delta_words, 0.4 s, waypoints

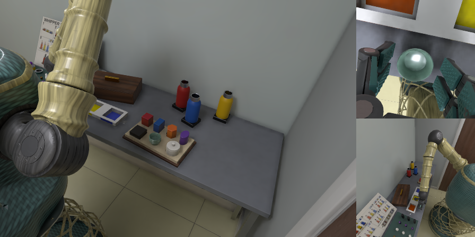R -471 722 896, -1 100 2, 86 2 -51, 68. Base. Camera 765, 7 63 77, 99 -10 0

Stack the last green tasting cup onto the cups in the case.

R left 1 down 3 tipaway 0 close 30 B500500500
